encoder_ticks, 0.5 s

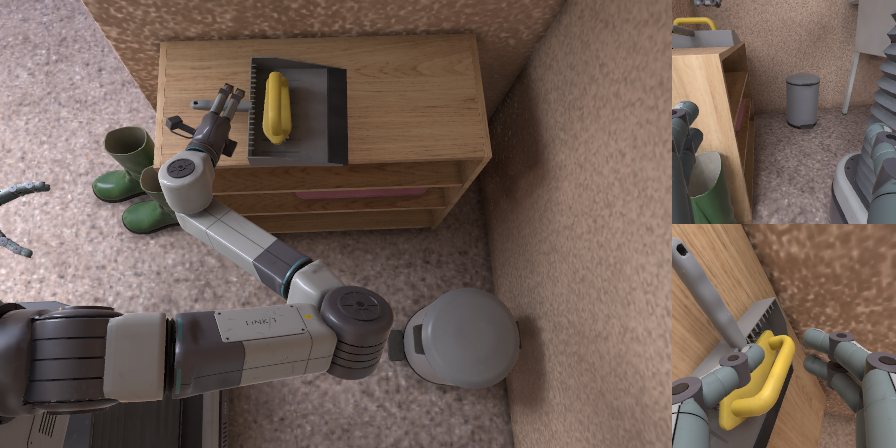R joints 19 72 -43 128 -22 -63 113, 602 -369 759, 87 -24 -43, 33 -35 87, 30, tips 0 -24 145, 12 23 147, -12 23 147. L joints 11 18 -8 92 103 -90 -11, 431 90 589, -15 -99 -7, -99 15 -8, 126, tips 0 75 145, 12 -74 147, -12 -74 147. Torso joints 123. Camera 88 -535 1676, 27 -3 -96, -4 -100 2
2260,2862,1555,3499,1794,1337,3328,30,0,-24,145,12,23,147,-12,23,147,2176,2254,1959,3100,3223,1027,1927,126,0,75,145,12,-74,147,-12,-74,147,123

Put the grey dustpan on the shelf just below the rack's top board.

2237,2843,1511,3405,1547,1453,3324,30,0,-24,145,12,23,146,-12,23,147,2176,2254,1959,3100,3222,1027,1927,126,0,75,145,12,-74,147,-12,-74,147,123
